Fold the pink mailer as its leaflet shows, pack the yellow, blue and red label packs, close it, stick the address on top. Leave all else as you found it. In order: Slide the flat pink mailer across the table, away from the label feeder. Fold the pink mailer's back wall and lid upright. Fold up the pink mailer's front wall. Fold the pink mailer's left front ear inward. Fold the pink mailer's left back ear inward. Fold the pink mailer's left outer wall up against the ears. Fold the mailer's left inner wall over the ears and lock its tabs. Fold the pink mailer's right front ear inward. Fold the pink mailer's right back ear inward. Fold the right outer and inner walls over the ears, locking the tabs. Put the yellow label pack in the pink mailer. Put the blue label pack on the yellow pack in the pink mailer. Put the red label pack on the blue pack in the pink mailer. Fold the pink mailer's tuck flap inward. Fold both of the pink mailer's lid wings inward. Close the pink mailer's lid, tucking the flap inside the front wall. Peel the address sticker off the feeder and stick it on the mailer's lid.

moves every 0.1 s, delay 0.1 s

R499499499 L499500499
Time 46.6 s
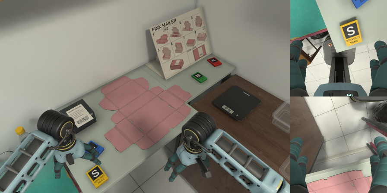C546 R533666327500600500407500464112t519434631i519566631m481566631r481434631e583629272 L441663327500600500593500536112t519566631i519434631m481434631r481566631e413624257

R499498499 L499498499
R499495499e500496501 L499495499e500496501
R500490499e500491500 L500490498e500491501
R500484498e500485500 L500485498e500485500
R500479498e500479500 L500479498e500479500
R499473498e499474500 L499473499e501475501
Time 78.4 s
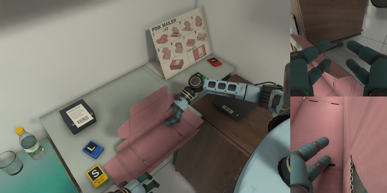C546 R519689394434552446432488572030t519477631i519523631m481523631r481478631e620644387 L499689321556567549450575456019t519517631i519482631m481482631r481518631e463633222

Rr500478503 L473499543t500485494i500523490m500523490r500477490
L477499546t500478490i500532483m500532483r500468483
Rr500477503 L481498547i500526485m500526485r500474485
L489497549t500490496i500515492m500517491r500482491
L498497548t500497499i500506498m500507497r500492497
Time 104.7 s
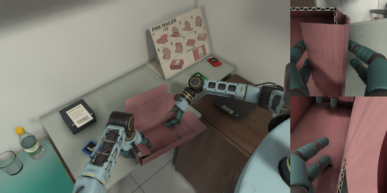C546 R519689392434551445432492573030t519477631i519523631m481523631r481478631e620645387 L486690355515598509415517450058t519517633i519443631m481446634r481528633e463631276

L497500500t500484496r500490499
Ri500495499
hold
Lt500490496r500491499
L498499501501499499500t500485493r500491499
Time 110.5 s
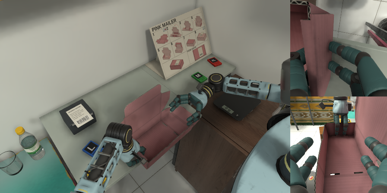C546 R530668382425521437436499577082t519451631i519550631m481549631r481451632e637641381 L485693346515598510435517426003t519491626i519472631m481469631r481488625e460633266

R439499453
R442499455499501503500 Li499528489m499528491r499488491
R457498466499501502500
hold
R490499491
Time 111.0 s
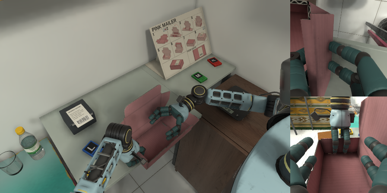C546 R511668368424518437436499577082t519451631i519549631m481549631r481451632e626651380 L485693346515598510435517426003t519491626i519472631m481469631r481488625e460633266

hold
Li499528489m499528491r499489492
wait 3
R500500499
hold
hold
R482502485 L500501499499501500500t500492495i499518494m499515497r499496498
R463503471e470512501 L500501499499502500500t500495497i499512496m499508498r499502501
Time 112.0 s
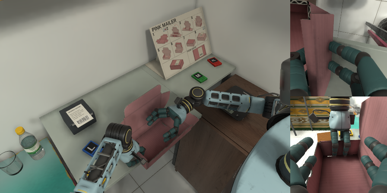C546 R509668366424517437436499577082t519451631i519549631m481549631r481451632e624652379 L485693346515598510435517426003t519491626i519472631m481469631r481488625e460633266

R449505459 L500501499499503500500t500498498i499507497m499503499r499505503
R446506457 L500501499499504500500t501499500i499504499m499500500r499505504
R457511464 L500500498499504500500t501501501i499501499m499498500
R471515475 L500500498500504500500t500503502i499500500m499497501r500498499
R485518486 Lt500503502i499501500m499498500r500498498
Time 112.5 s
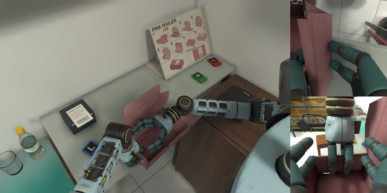C546 R493670354424517437436499577082t519451631i519549631m481549631r481451632e611657378 L485693346515598509432517429006t519491626i519470631m481468631r481493628e460633267

R494519492 L501500499i499503499m500496500
R498517497 Lt499501501i500501500m500496500r500499499
R500517498r500502500 Li500499500m500496500r500501500
R499514500r500505500
Rr500509501 Lt500501500m500497500
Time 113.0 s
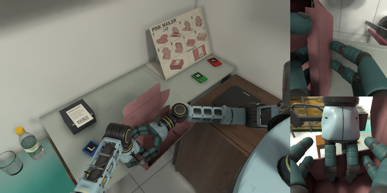C546 R490675350424517437436500577082t519451631i519549631m481549631r481444630e607660375 L485693345515598509431517430011t519495629i519468631m481464631r481493627e460632266

R497509501r500512501
R497508501r500514502
Rm500499500r500515502
Rr500517503
Rm500498501r500518503 Li500499500
